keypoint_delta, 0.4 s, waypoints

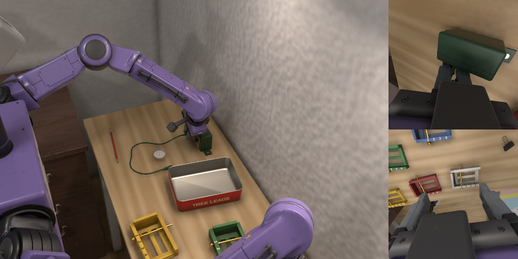R 160 798 426, 0 100 0, 39 0 -92, 94. L 3 1025 1116, -16 91 39, 34 42 -84, 15. Camera 1069, 1 67 74, 100 -2 0

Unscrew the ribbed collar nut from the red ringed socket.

R500500500 L487490533521509446530533424
